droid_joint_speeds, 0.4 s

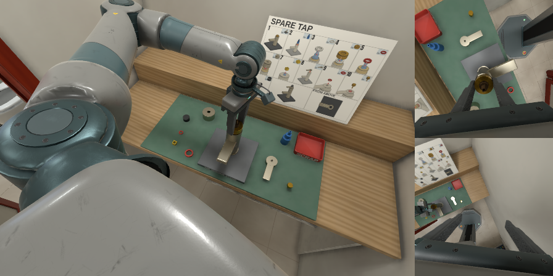R joints 164 18 -129 76 -33 109 -128, 463 -182 776, 4 -13 -99, -22 -97 12, 128. L joints 80 56 -91 127 -100 86 164, 472 269 182, 0 0 -100, -100 -4 0, 50. Torso joints 854. Base. Head 44 56. Camera 106 51 718, 40 39 -83, 70 -72 0

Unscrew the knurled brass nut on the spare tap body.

[0.00, 0.00, 0.00, 0.00, 0.00, 0.00, 0.00, 0.00, 0.00, 0.00, 0.00, 0.00, 0.00, 0.00, 0.00, 0.50, 0.000, 0.000, 0.000, 0.000, 0.00, 0.00]
